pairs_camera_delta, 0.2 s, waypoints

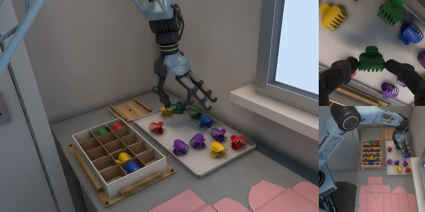R 57 -11 945, 14 90 42, 89 7 -45, 43, tips 0 -34 176, 30 121 160, 0 33 178, -30 121 160. Base. Camera 527, -8 -89 -46

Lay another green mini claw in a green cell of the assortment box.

position x=-19 y=+15 z=-26 rotation rx=-2.3 ry=-22.9 rz=-11.0 grip=-4 thumb thumb_x=+0 thumb_y=+2 thumb_z=-1 index index_x=+0 index_y=+0 index_z=+0 middle middle_x=+0 middle_y=-2 middle_z=-1 ring ring_x=+0 ring_y=-1 ring_z=+1 | base forward=+0 left=+0 turn_left=+0.0
